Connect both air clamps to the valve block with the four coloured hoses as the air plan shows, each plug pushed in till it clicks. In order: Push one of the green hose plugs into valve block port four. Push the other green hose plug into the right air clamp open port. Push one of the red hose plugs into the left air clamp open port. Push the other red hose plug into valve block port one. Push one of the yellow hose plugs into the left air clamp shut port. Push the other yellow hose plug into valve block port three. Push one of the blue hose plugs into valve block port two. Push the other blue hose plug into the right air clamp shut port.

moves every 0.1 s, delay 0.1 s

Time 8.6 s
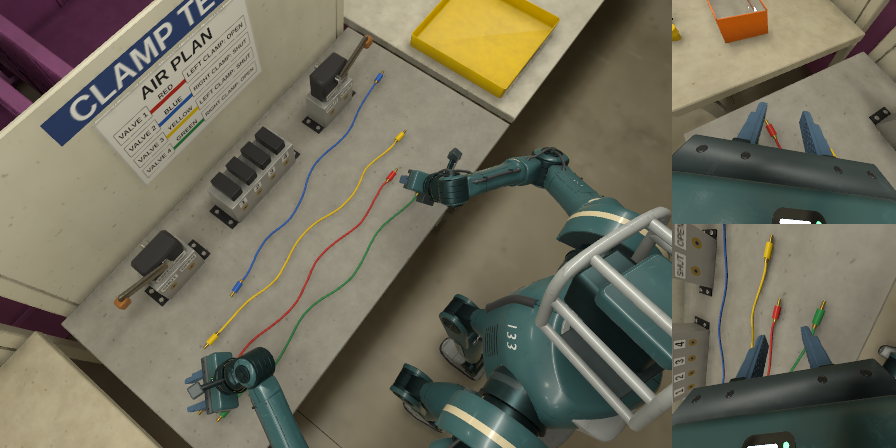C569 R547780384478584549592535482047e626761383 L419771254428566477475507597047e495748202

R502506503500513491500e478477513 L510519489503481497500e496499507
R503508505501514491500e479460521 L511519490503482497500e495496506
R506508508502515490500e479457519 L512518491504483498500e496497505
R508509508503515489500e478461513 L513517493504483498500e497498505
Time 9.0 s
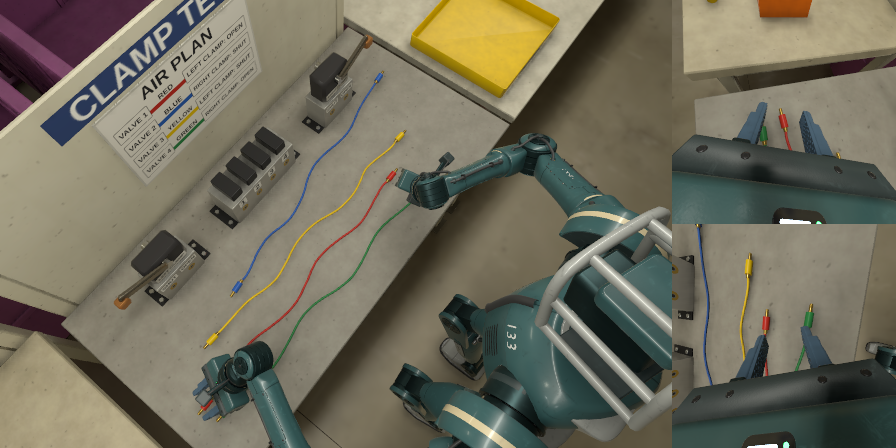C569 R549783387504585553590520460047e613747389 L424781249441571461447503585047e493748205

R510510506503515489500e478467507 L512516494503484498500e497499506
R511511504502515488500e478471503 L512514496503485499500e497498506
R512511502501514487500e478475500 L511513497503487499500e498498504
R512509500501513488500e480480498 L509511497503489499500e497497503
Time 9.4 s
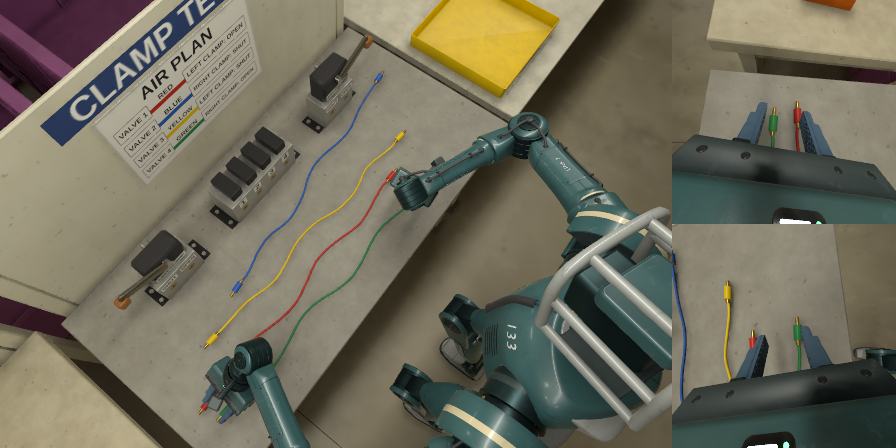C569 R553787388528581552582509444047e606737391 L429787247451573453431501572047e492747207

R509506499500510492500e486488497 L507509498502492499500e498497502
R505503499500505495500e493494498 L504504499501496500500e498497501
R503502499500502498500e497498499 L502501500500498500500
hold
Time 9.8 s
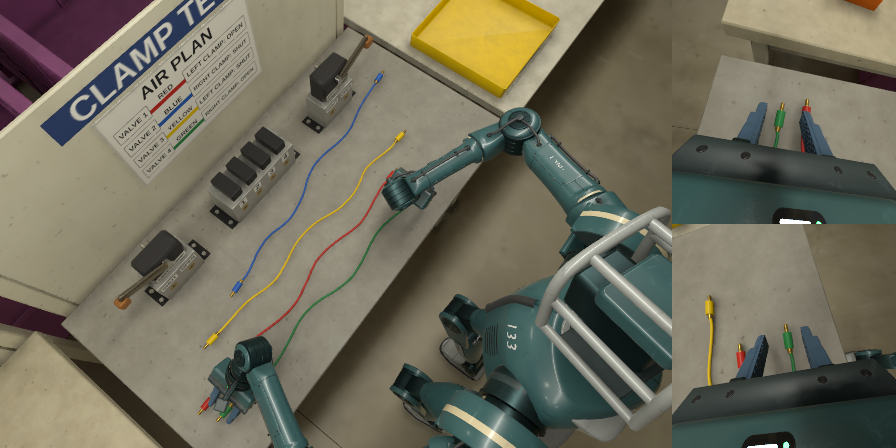C569 R556790388543576548575500434047e599731391 L431790246457575450424500565047e491746208

hold
hold
R500507500500500500478e498498500 L500507500500501500478e499498499
R501514500500501500500e496496499 L500515500500502500500e499496498
R501517500e495496498 L500518500e499496498
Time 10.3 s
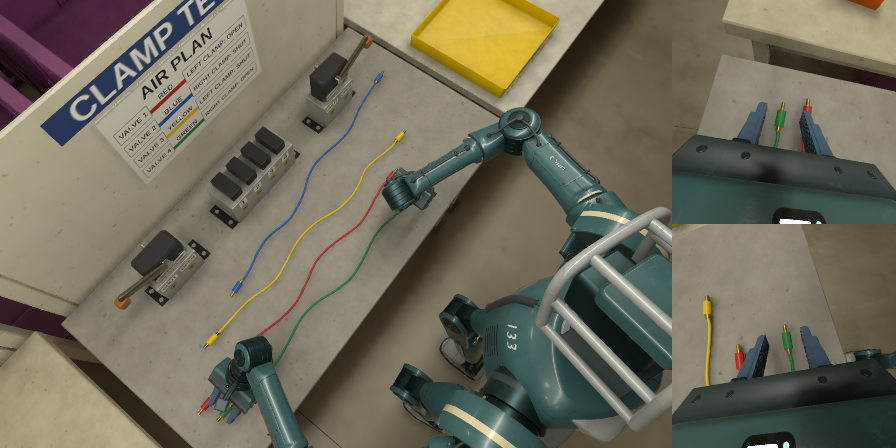C569 R556792388543576548575500434036e599730390 L431792246457575450424500565039e491745208

R501518500e494496498 L500518500e498497501
R501516500e494497498 L500516500500501500500e499499501
R500512500e496498498 L500512500e499499501
R500508500e496498499 L501508501e499498501
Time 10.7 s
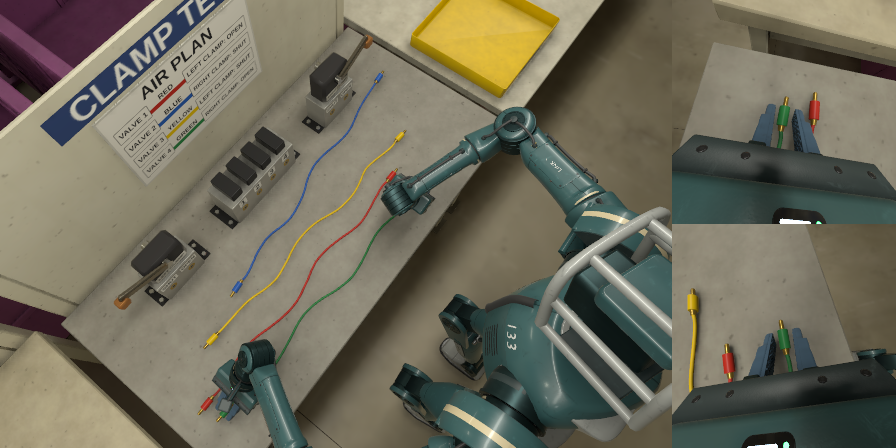C569 R557798388543576548574500433025e597729390 L431799246456575450425500566025e490744208

Re497496499 Le498497501
R500501500 L500501500
hold
hold
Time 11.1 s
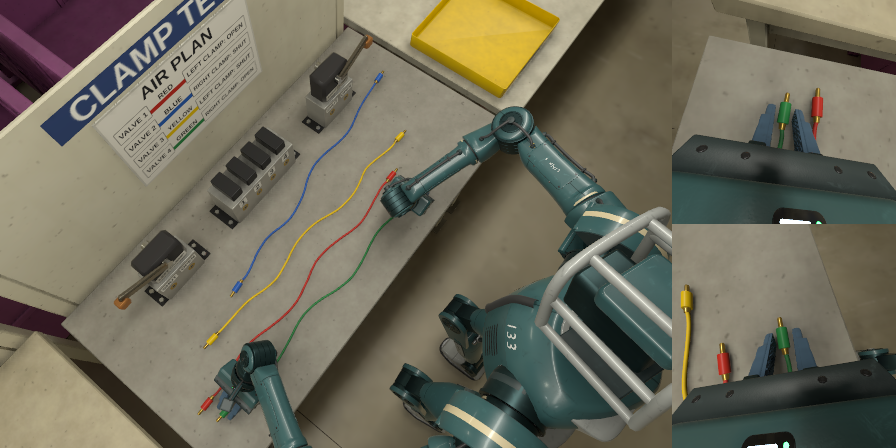C569 R557801388543576548574500433025e595728389 L432801246456575451425500567025e490743208

R500500500500500500475 L500500500500500500475
hold
hold
hold
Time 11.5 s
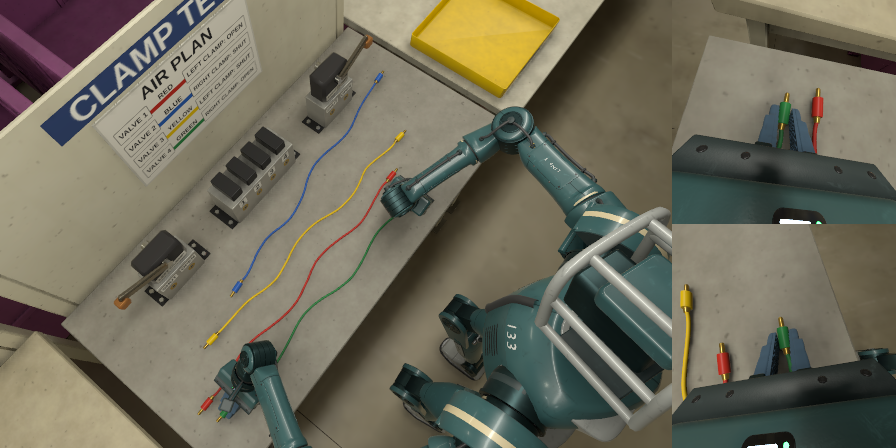C569 R557801388543576548574500433015e595728389 L432801246456575451425500567015e490744208

hold
hold
R500496501500496500500 L500489501500503500500
R499492502500492500500 L501478505500508500500
R498488503500488500500 L506471514500511500500
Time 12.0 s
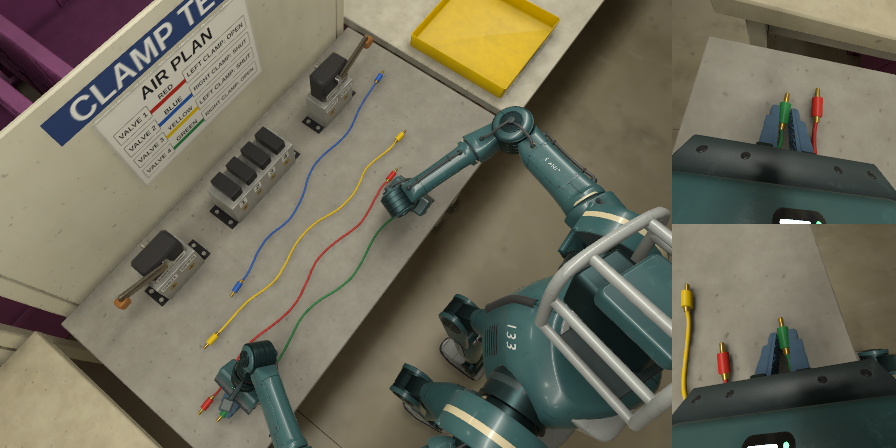C569 R556800388542576549576500435014e596727390 L432799247455575451427500568014e490743208

R498485504500486499500 L513470524500513499500
R498483505500485499500 L520475534500514500500
R498482507500484500500 L525483543500515500500e494495513
R498483510500484500500 L527490548500515500500e490491521
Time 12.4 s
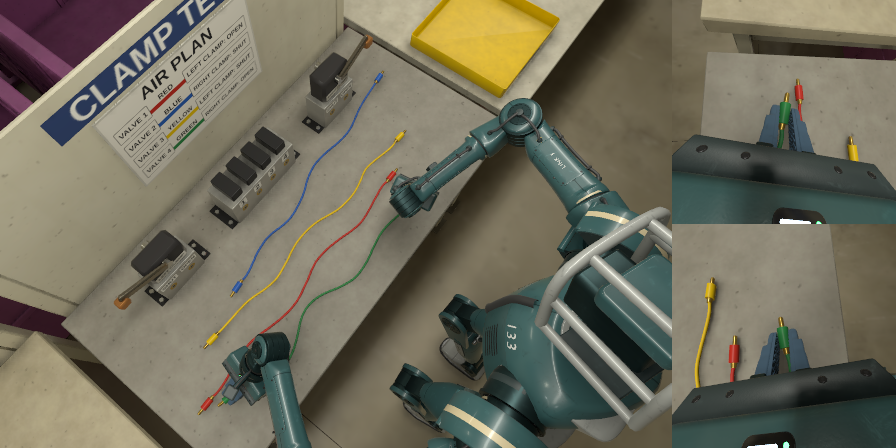C569 R556793390530576557589500454014e600721393 L439786259445575463444500583014e488739208

R498485512500485500500 L528494548500514500500e490492525
R498487514500485500500 L528498548500514500500e490491528
R497489516500484500500 L528499549500514499500e490488531
R497492518500484500500 L529500549500515499500e492489534
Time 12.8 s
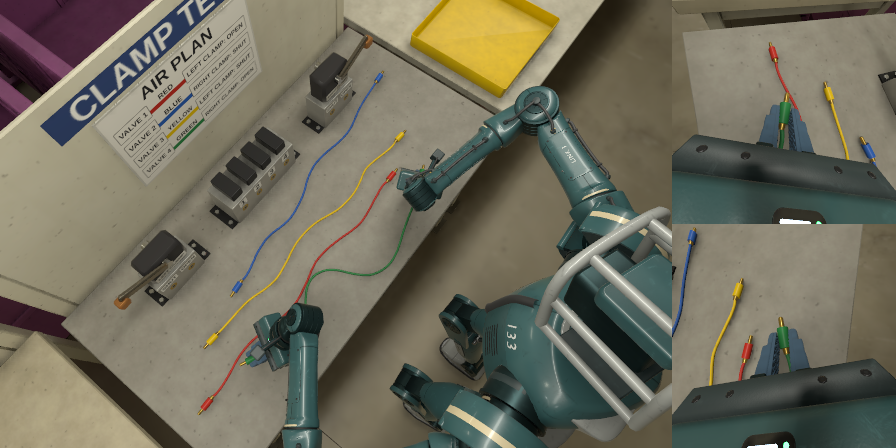C569 R555787395517576562596500473014e606716395 L450784277439574474460500592014e485736217

R498493518500484500500 L529500549500515500500e494490536
R498495518500484500500 L529499549500515500500e495487538
R498497518500485500500 L529499548500514500500e498490538
R497498518500485501500 L529499548501514500500
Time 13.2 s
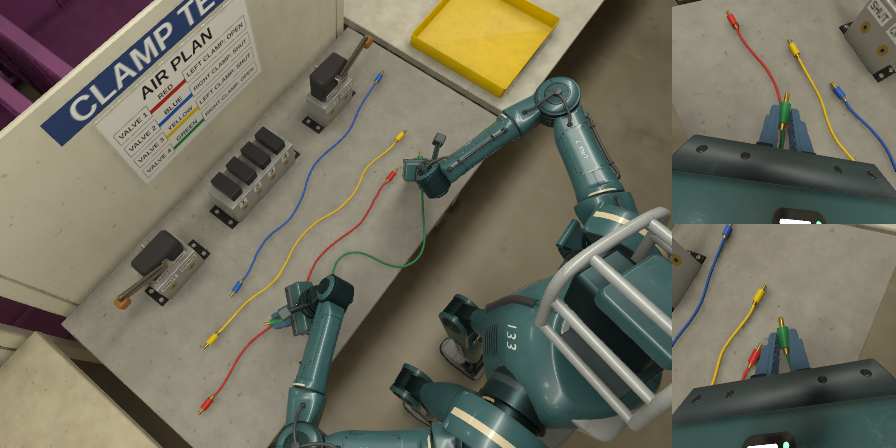C569 R554784404500576565600499501014e618712397 L465784301434574489485501599014e482730237

R497498519500484501500 L529500548501514499500
R498499519500484500500 L530500548500515499500
R497500518500485500500 L530499548500515500500
R497501518500485500500 L530499549500515500500
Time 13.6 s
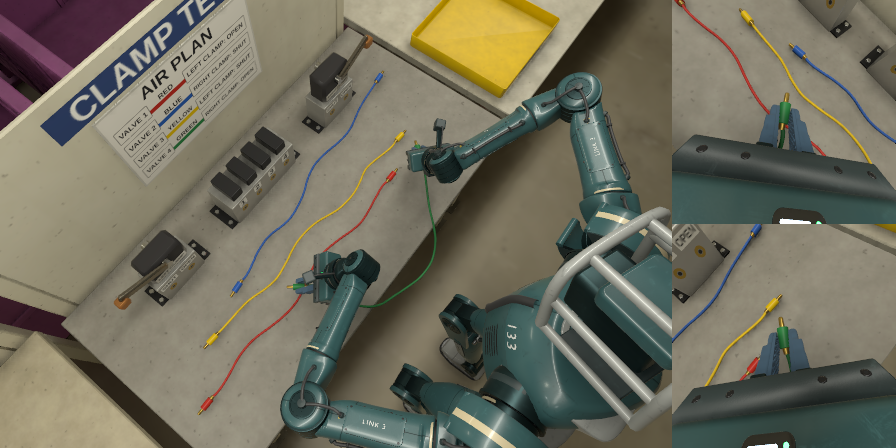C569 R553783412485576563597499524014e628711398 L478783322434575504507501600014e486731253

R497501518500484500500 L530499549500514500500
R497502518500484501500 L530499549501515500500
R496504517500484501500 L530499549501515500500e516497534
R494507515500484500500 L531500549501515500500
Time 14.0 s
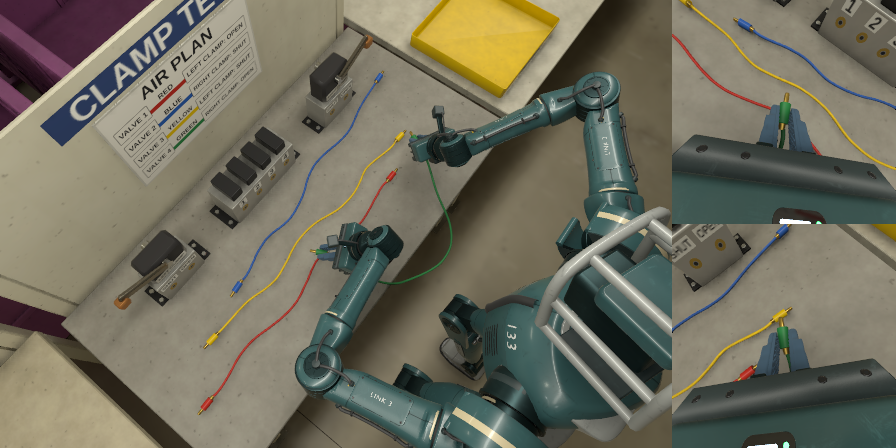C569 R552784419472576558590500544014e635711398 L490783340436575516525501597014e491732265

R492510512500484500500 L531500549500515500500
R490512509500485500500 L528504548500515500500
R487511507500485500500 L523508547501514500500
R487508506500486500500e498505500 L507515537501513500500e513503513
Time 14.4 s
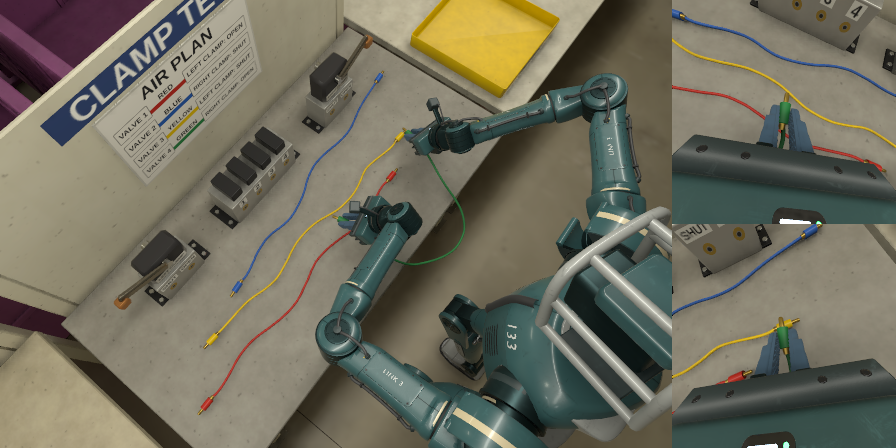C569 R548789426458576549575499566014e637712398 L505784364442575532549501587014e503732283

R488503505500488501500 L491519525501512500500e505506504
R491500504500491501500 L485513516500509500500
R495500503500495500500 L487505509500505500500
R498500502 L493501504
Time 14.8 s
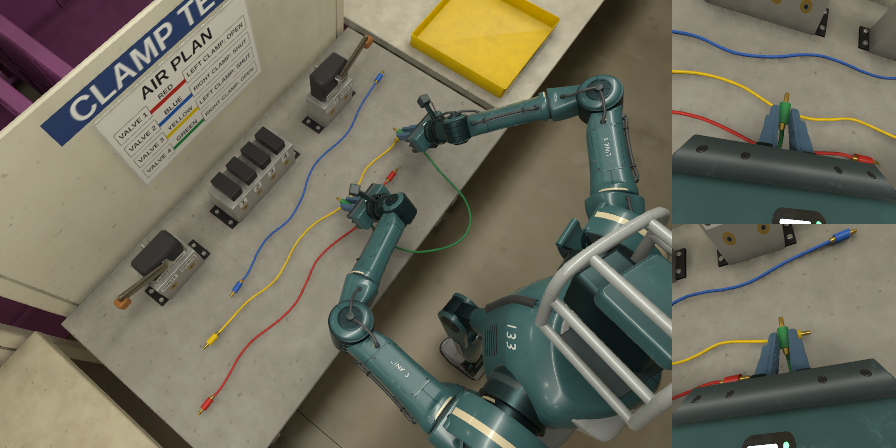C569 R543790428450576541563500578014e636713398 L503790375447575540561501579014e504733284

L497500501
hold
hold
hold
B508500500
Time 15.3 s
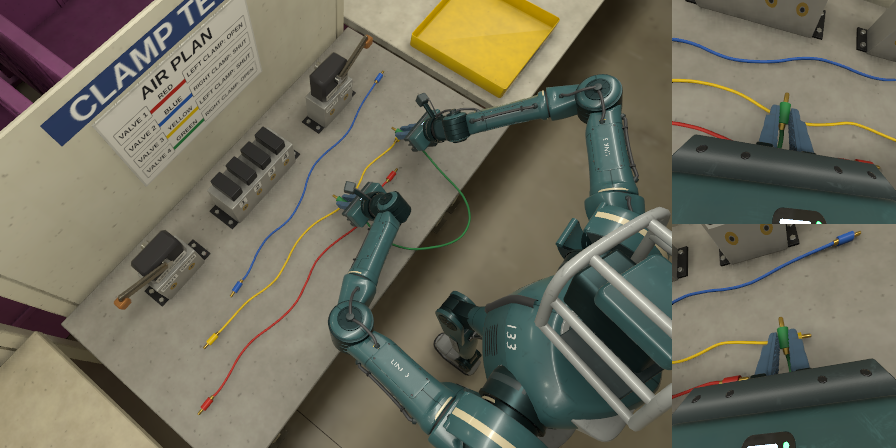C569 R543790428450576541563500578014e636713398 L502790375447574541562500578014e504733284

B523500500
B539500500
B550500500
B554500500
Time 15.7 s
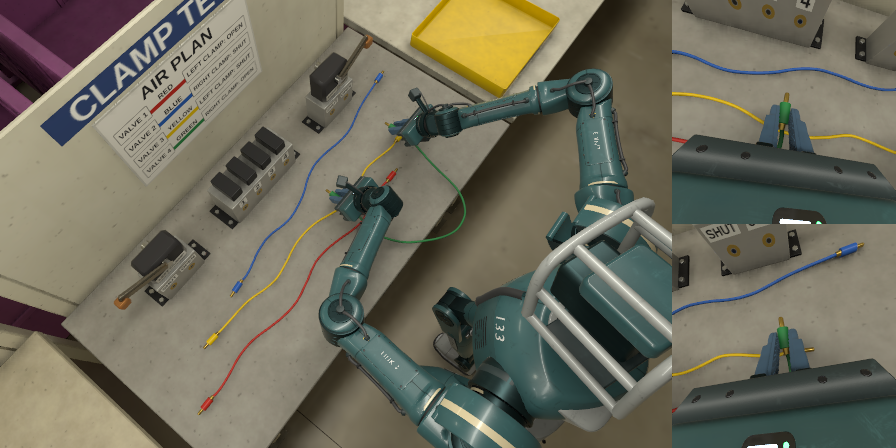C569 R536790434450576541563500578014e629713404 L495790381447574541562500579014e497733290

B551500500
B543500500
B530500500
B514500500
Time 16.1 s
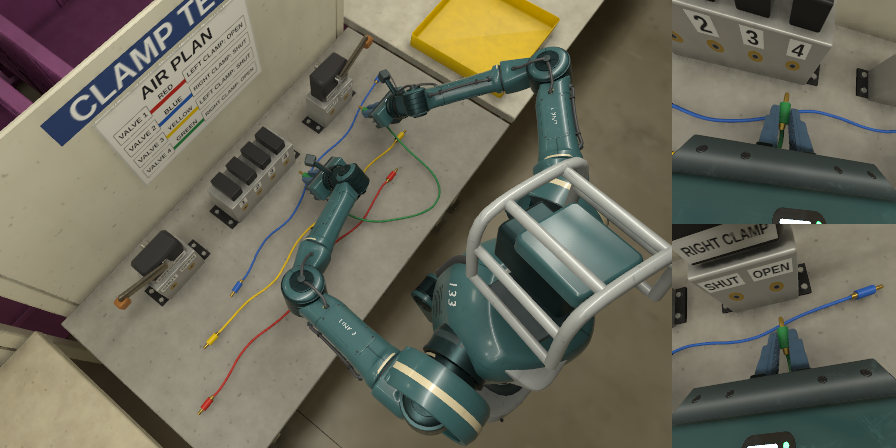C569 R518791448450576541563500578014e612713417 L477791395447575541562500579014e480733303

hold
hold
hold
hold
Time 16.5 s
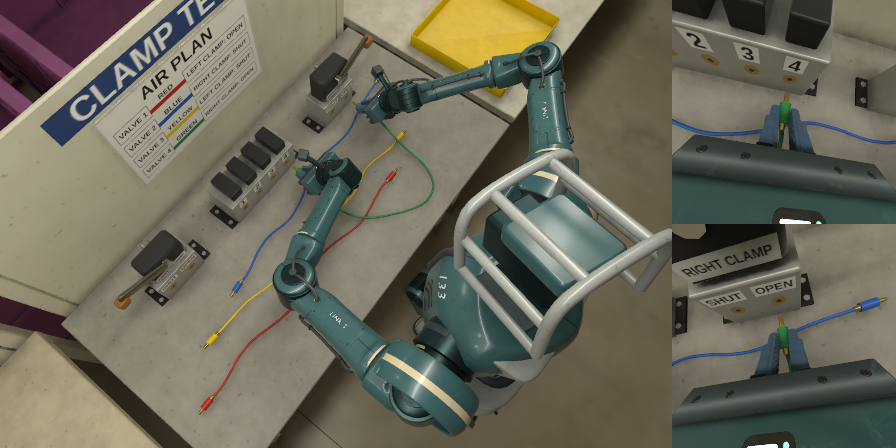C569 R516790450450576541563500578014e609713420 L475790397447574541562500579014e477733305

hold
hold
hold
hold
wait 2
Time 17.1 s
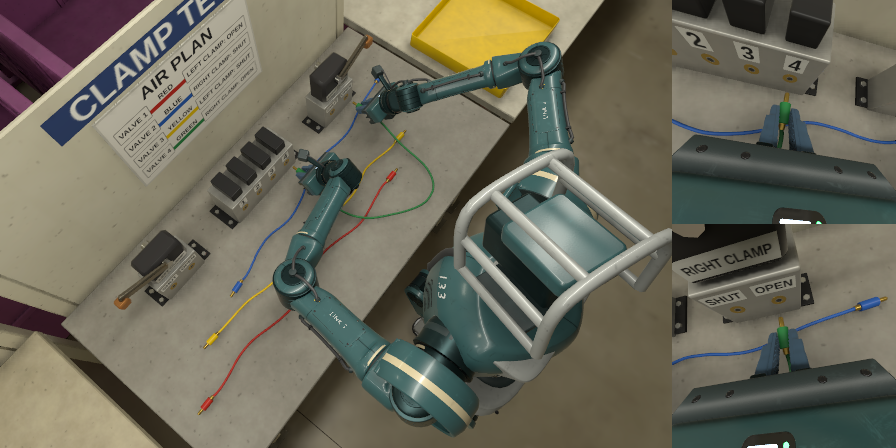C569 R516790450450576541563500578014e609713420 L475790397447574541562500579014e477733305

hold
R496500504 L496500502
R492499507 L493500505500501500500
R491499508 L492500506
R491499508 L492499506
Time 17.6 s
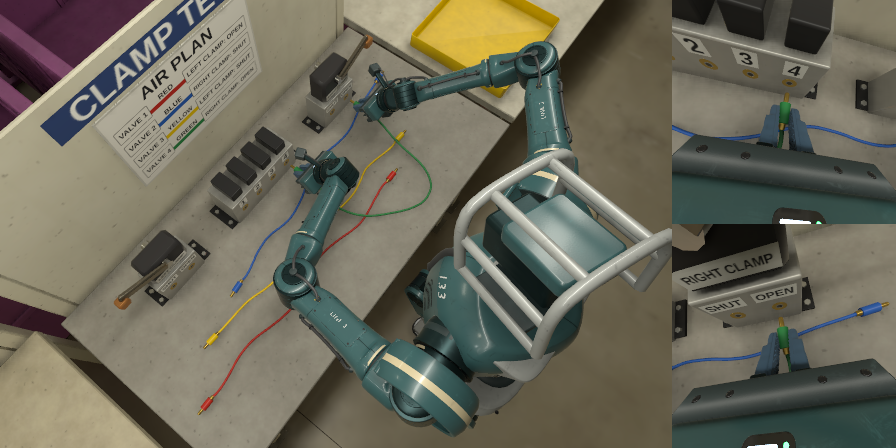C569 R514790451450576541563500578014e607713420 L473790398448574541562501578014e478733306

R492500507 L493499506
R494501506 L493500505
R494500505 L494500505
R493500505 L494500506
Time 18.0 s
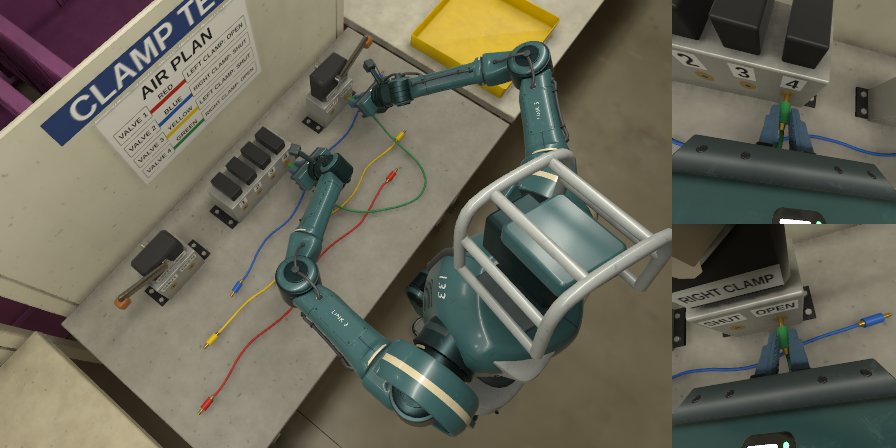C569 R511790455450576541563500578014e604713420 L469790401448574541563500578014e479733307

R492500507 L491499506
R490500509 L489499508
R489500509 L488499509
R486500511 L486500510
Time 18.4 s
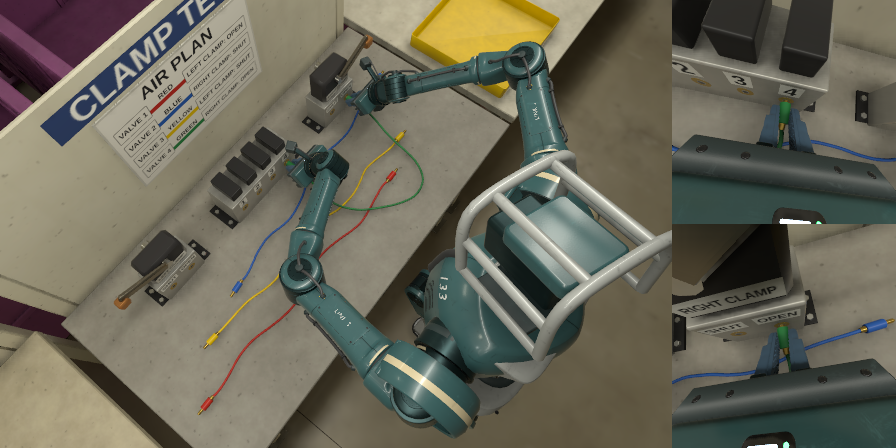C569 R509790456451577540563500578014e600713420 L468790402449576540562501578014e481733309

R487500511 L486500510
R491499508 L490499507502501502500
R494499505 L494499504
R498499502 L498499501
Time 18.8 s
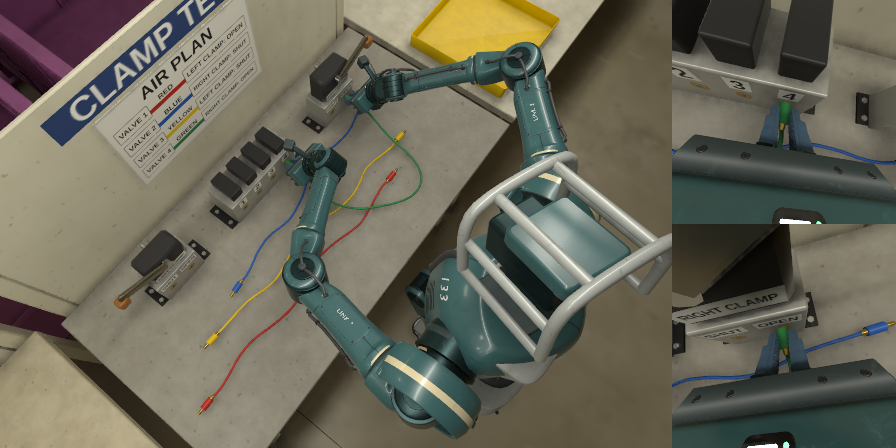C569 R508790457451578540563500578014e598713420 L467790403449576540563501578014e481733309

R500499501 L500499500
R501499500 L501499499
R501499500
hold
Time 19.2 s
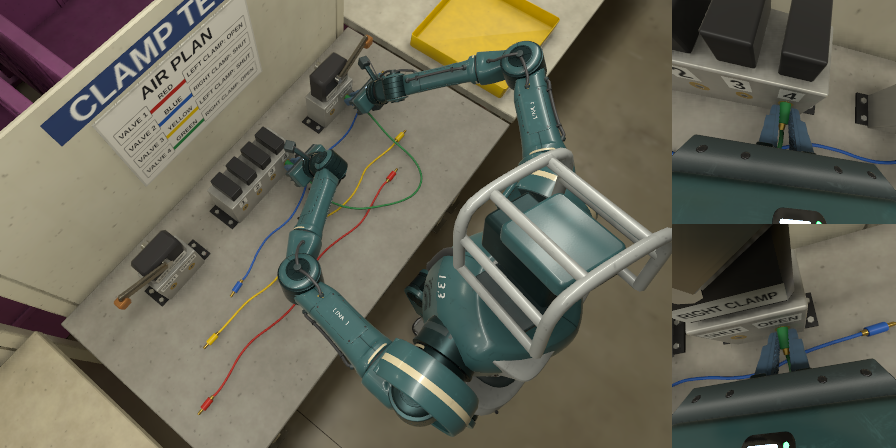C569 R508790457450577540563500578014e600713420 L467790403448575542563500578014e480733308

hold
R501499500500501500521 L501499499500500500521
hold
hold
hold
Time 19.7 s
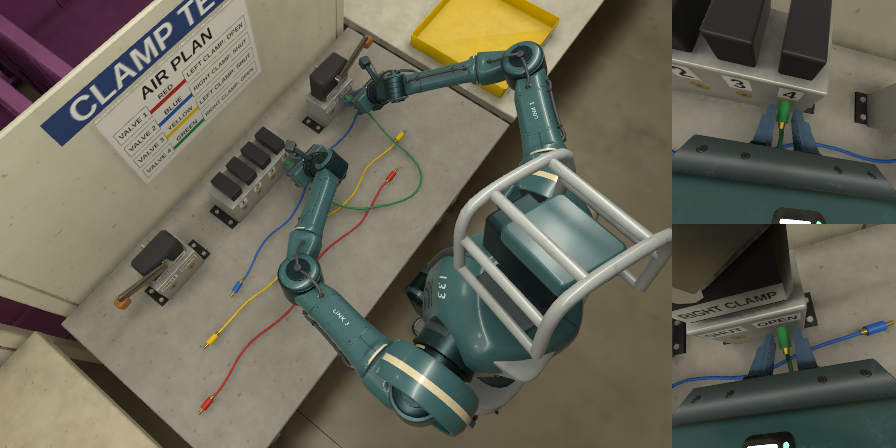C569 R508790457450577541563500577030e600713420 L467790403448575542563500578027e480733308

hold
hold
R501498499500502500500 L502495498500498500500
R503495498500505500500 L505486495500494500500
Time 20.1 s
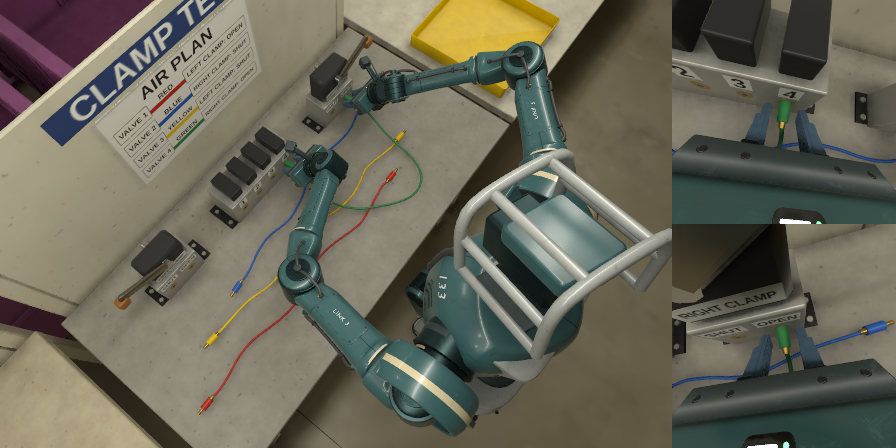C569 R508790457450577541564500577035e600713420 L467790402448575541563500578035e480733308

R505489498500509500500 L505479486500490500500
R508485497500513500500 L501477472500487500500
R509484493500515500500 L494482458500485500500
R510485488500515499500 L488490449500484499500
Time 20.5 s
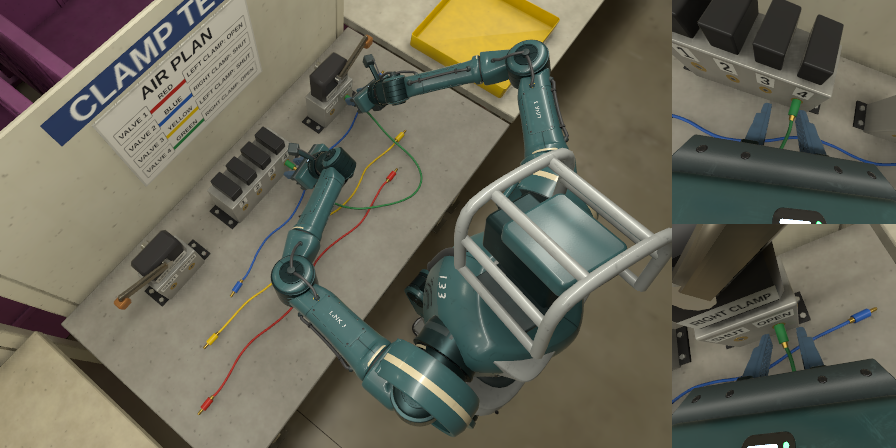C569 R511785455457577548575500566035e602712420 L468781393442574533549500587035e477730306

R511490484499515499500 L484497446499484499500
R511494482499515500500e496493499 L482500445499484500500
R511496480500515500511e493495499 L481502444499484500511e481500468
R511497479500515499500 L480503444500484499500e482497466
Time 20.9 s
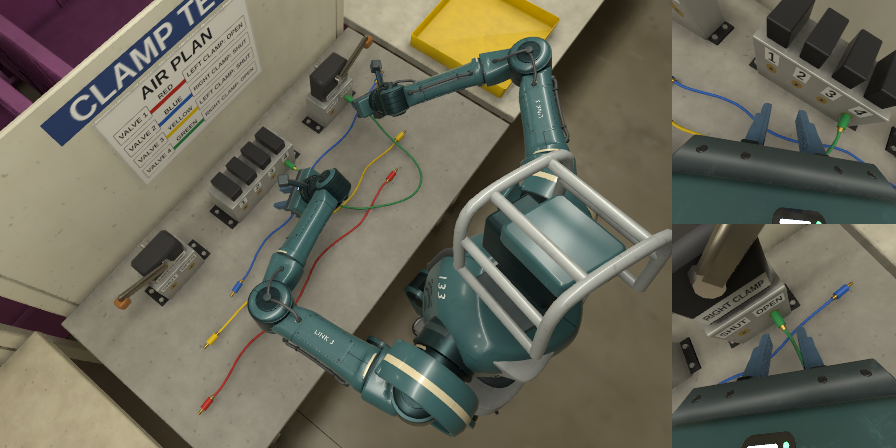C569 R516781448469577556588500548035e602709420 L461780370436575519528500596035e467729293

R511500479500515499500 L481503444500484499500e484498465
R511502479500515500500 L482504444499484500500e486494467
R510502479499515500500 L482503444499484500500e487491465
R511502478499515499500 L481502443499484499500e489495462
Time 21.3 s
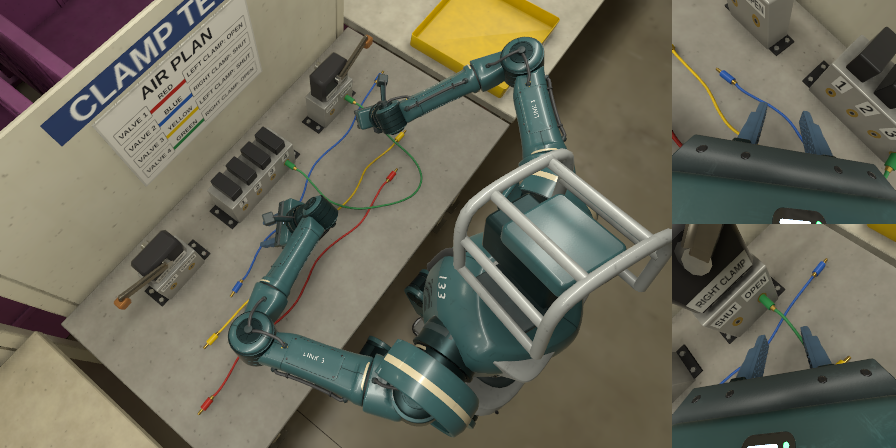C569 R520780438483577561597500526046e598709419 L452781346434575503505500600046e459727278

R510502478500515499500 L482504444499484499500e492499462
R510503478500515500500 L482503444500484500500e493493460
R510503478499515500500 L483503444500484500500e495489461
R511503478499515500500 L483502444499484499500e498492461
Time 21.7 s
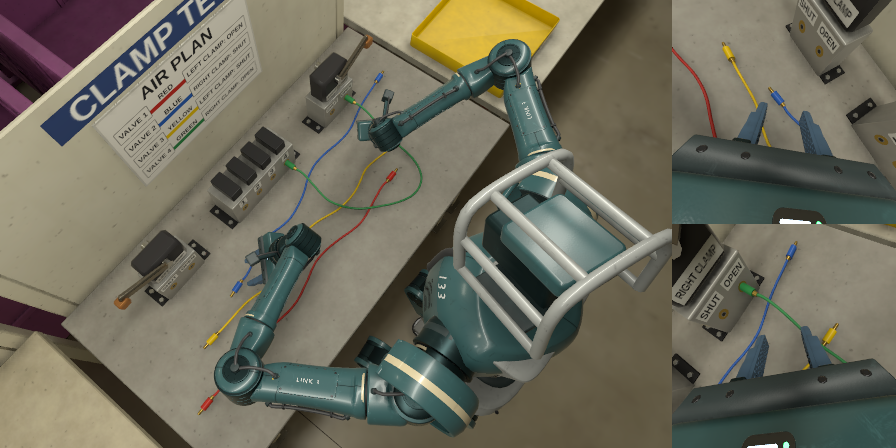C569 R525782427499578563600500501046e590711419 L443782319436575486478499598046e454724257

R510503478500515500500 L483502445499484499500e501497461
R510503477500515499500 L483503444500484500500e503497457
R510503477499515499500 L483503445500485500500
R510504478499515500500 L483501446500485500500
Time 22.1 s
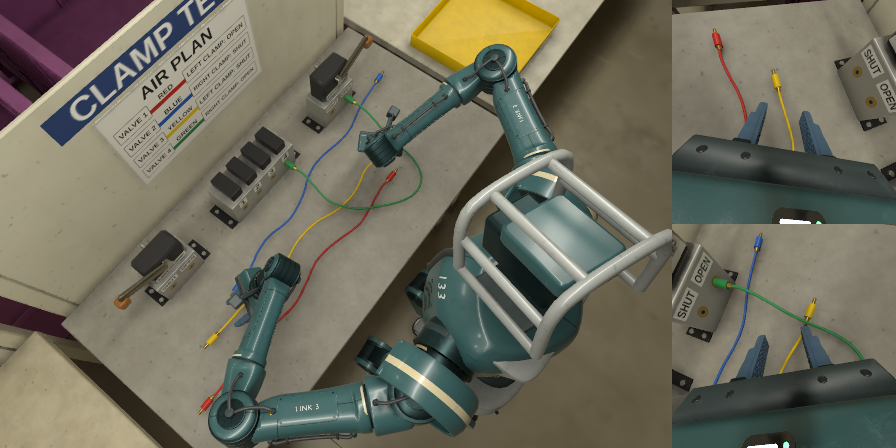C569 R529783418512578562598500481046e584712418 L436783297441576473458500591046e455722243

R510505478500515500500 L484501447500484500500
R510506478500515500500e484505495 L484502445500484499500
R509506478499515500500e484498495 L483504446500485499500
R510508478499515500500e483496494 L484505446500485500500
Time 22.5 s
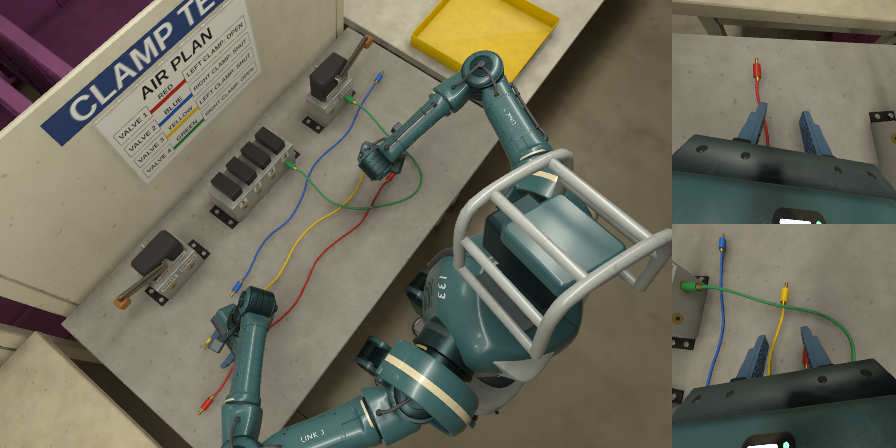C569 R534785407527578556590500456046e576715415 L427784271451577459436500577046e460720222

R509510480499514500500e484496493 L486508450499485500500e509497483
R507510484500513500500e487500494 L488511458500487500500e510501483
R505508489500510500500e492504496 L491511470501490500500e508506488
R503506493499506500500 L495511481500494500500
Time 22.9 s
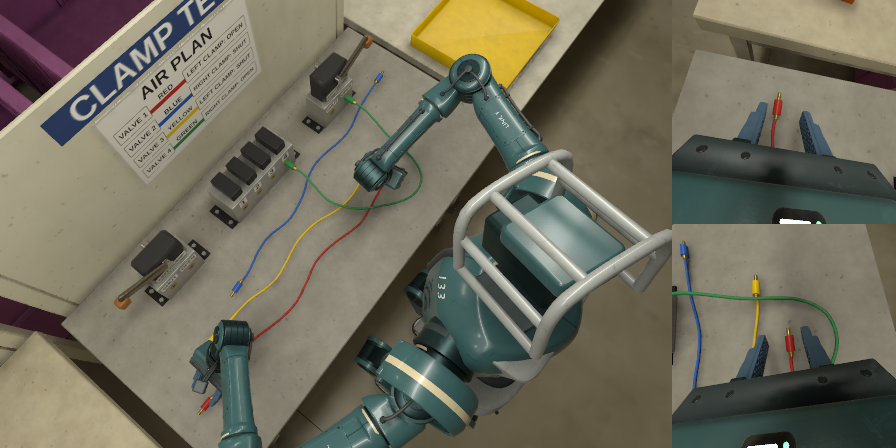C569 R536789400536578550581500441046e571714413 L421788254459577450423500564046e464720214

R501505497499503500500 L498508492500497501500
hold
L500501500
R500500500
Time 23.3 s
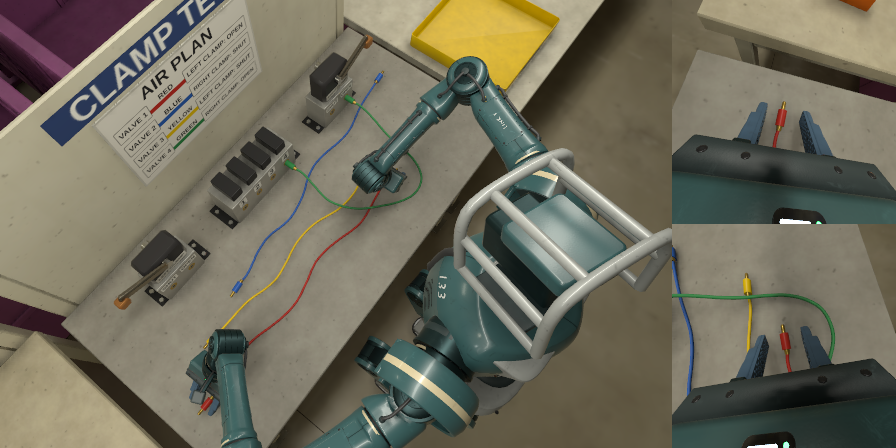C569 R537790399538579548578500438046e570716413 L420790250461576449420499560046e465721212

L500500500
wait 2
R499506501500500500479 L500507501500501499479
R498513501 L499514501499502499500
R498517501 L499517501499502500500
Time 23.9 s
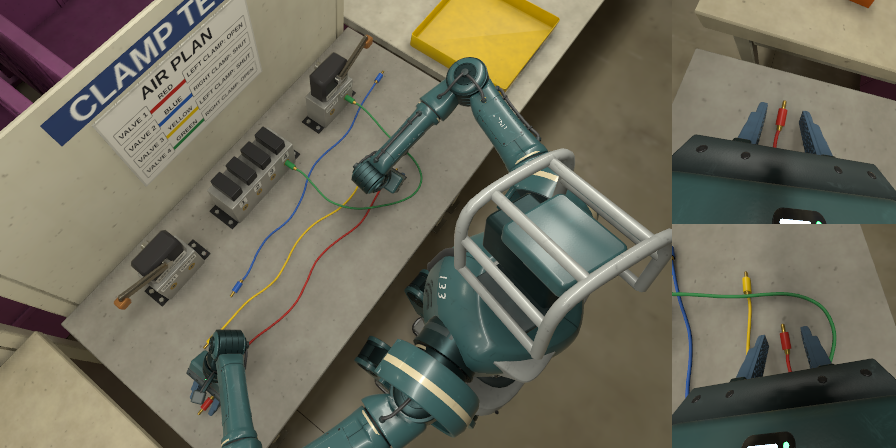C569 R537792399538579548578500438046e570716413 L420792250461577449421500561041e465721213

R499517501 L500517501
R500515500 L500515500
R500512500 L500512500
R500506500 L500507500
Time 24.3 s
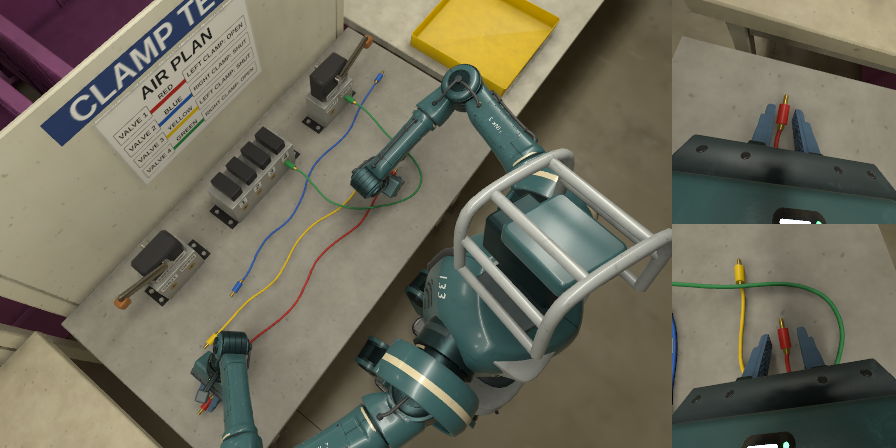C569 R536799399539579548578500438032e569720412 L420799251460576449422500562025e464724215

R500503500 L500503500
L500501500
hold
R500500500500501500475 L500500500500500500475
